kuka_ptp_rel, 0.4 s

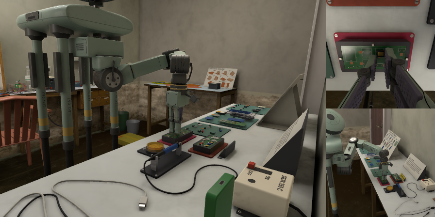R joints -72 107 84 130 74 84 -57, 586 32 46, 0 0 -100, -2 -100 0, 13. Torso joints 602. Base. Camera 999 -647 289, -57 80 -21, 81 58 3

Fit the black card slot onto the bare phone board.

PTP_REL {A1 -0.07, A2 -0.23, A3 0.59, A4 0.19, A5 0.56, A6 -0.34, A7 -0.01}
GRIP(9.8)
